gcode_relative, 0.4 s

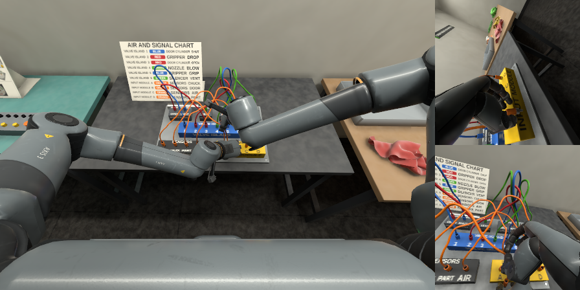R 530 -20 211, 3 36 -93, 92 -38 -12, 0, tips 17 37 108, 24 51 109, 6 45 63, -14 42 56. L 491 -47 78, 48 10 -87, -25 97 -3, 23, tips 17 -27 124, 25 -66 124, 6 -66 125, -14 -66 121. Base. Head 0 57. Camera 120 0 716, 54 0 -84, 0 -100 0

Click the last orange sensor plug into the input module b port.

T2 G91 G1 X1.9 Y0.3 Z1.4 A0.0 B0.0 C0.0 S22.7
